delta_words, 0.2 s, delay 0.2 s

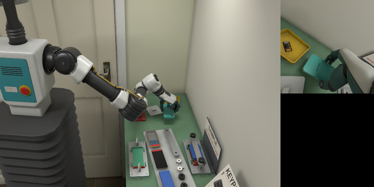R 172 924 1252, 2 100 0, 100 -2 -5, 55, tips 15 11 124, 24 80 125, 6 81 125, -10 42 57, -22 41 51. Base. Camera 986, 0 55 84, 100 -1 0

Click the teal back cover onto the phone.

R left 100 down 1 away 37 ccw 3 close 15t501516499i499492499m500493498r500500500l501499500 B500500500
